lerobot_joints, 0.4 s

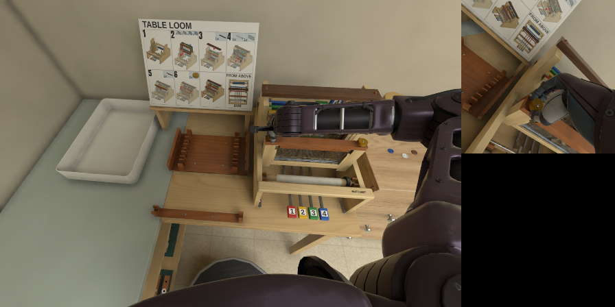R joints 85 56 -109 118 36 -70 96, 493 -211 995, 1 0 -100, 96 -29 1, 18, tips 9 24 104, 21 52 105, 6 57 105, -8 33 52, -17 33 46. Torso joints 779. Base. Head -10 56. Camera 122 -14 1488, 55 -10 -83, -17 -99 0
{"j1.pos": 85.4, "j2.pos": 56.0, "j3.pos": -109.4, "j4.pos": 117.8, "j5.pos": 36.5, "j6.pos": -69.6, "j7.pos": 95.6, "grip.pos": 22, "thumb_x.pos": 9.2, "thumb_y.pos": 23.8, "thumb_z.pos": 103.6, "index_x.pos": 20.7, "index_y.pos": 51.5, "index_z.pos": 105.1, "middle_x.pos": 5.9, "middle_y.pos": 56.9, "middle_z.pos": 105.0, "ring_x.pos": -8.3, "ring_y.pos": 33.5, "ring_z.pos": 51.7, "little_x.pos": -17.3, "little_y.pos": 33.1, "little_z.pos": 46.4, "t1.pos": 779.2, "forward.pos": 0.0, "left.pos": 0.0, "turn_left.pos": 0.0, "pan.pos": -9.9, "tilt.pos": 55.9}

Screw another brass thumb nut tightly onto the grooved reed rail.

{"j1.pos": 87.6, "j2.pos": 51.9, "j3.pos": -111.9, "j4.pos": 116.8, "j5.pos": 39.6, "j6.pos": -77.9, "j7.pos": 107.7, "grip.pos": 3, "thumb_x.pos": 17.0, "thumb_y.pos": 44.9, "thumb_z.pos": 96.6, "index_x.pos": 18.2, "index_y.pos": 40.9, "index_z.pos": 101.3, "middle_x.pos": 4.7, "middle_y.pos": 44.7, "middle_z.pos": 100.9, "ring_x.pos": -8.3, "ring_y.pos": 33.4, "ring_z.pos": 49.2, "little_x.pos": -17.5, "little_y.pos": 33.4, "little_z.pos": 44.8, "t1.pos": 779.3, "forward.pos": 0.0, "left.pos": 0.0, "turn_left.pos": 0.0, "pan.pos": -9.9, "tilt.pos": 55.8}
